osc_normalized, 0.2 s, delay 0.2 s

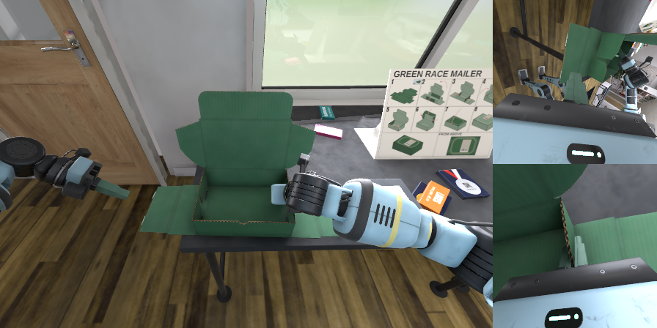R 550 -119 19, 58 0 -81, 0 -100 0, 2. L 510 328 75, -1 -76 -65, -1 -65 76, 0. Base. Head 0 46. Camera 201 1 509, 70 0 -72, 0 -100 0

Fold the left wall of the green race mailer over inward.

[0.000, 0.000, 0.000, 0.000, 0.000, 0.000, 1.00, -0.003, -0.101, -0.202, -0.019, -0.004, 0.004, 1.00, 0.000, 0.000, 0.000, 0.000, 0.000]
